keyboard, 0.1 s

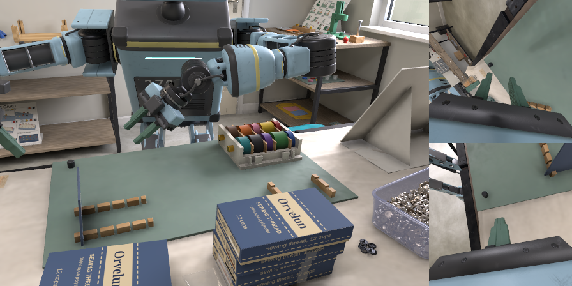R -436 369 698, 47 87 17, 34 0 -94, 0. L -191 357 788, -73 68 -9, 59 57 -57, 36. Base. Camera 454, 1 44 90, 100 -2 0

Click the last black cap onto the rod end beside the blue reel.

L> a12 s1 k3 e3
